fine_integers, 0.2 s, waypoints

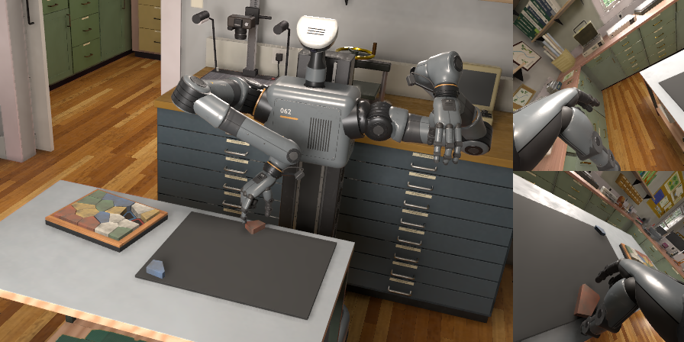R 329 -88 52, 1 -1 -100, 74 -67 1, 50, tips 17 1 124, 28 91 125, 6 44 75, -13 41 67. L 370 401 384, 0 0 -100, -96 -29 0, 96, tips 17 13 122, 29 -106 123, 6 -107 125, -18 -107 121. Base. Camera 1947 373 990, -87 -25 -42, -30 95 6
32858,-8794,5234,28590,12707,86,4953,1704,137,12404,2758,9087,12527,560,4392,7459,-1315,4072,6667,37041,40127,38393,25233,-18702,7,9600,1686,1266,12195,2906,-10599,12349,560,-10691,12459,-1799,-10701,12100,0,0,0

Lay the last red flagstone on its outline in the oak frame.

32990,-9001,4725,28592,12703,86,4495,1704,437,12404,2758,8687,12527,560,4409,7419,-1326,4073,6610,37041,40115,38396,25235,-18702,5,9600,1684,1263,12196,2906,-10598,12349,560,-10690,12459,-1799,-10702,12099,-1,-1,-1
